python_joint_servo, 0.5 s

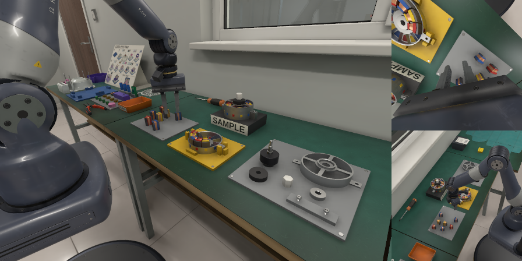R joints -24 33 97 0 49 -40, 438 165 88, 0 0 -100, -90 44 -1, 30. Torso joints 428. Base. Camera 174 -464 343, 44 78 -45, 85 -52 -6
arm.servo_j([-0.413, 0.584, 1.697, -0.006, 0.857, -0.699])
arm.gripper.move(0.030)
torso.move(0.428)
base.move(0.000, 0.000, 0.000)

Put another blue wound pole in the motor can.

arm.servo_j([-0.710, 0.729, 1.509, -0.001, 0.899, -1.102])
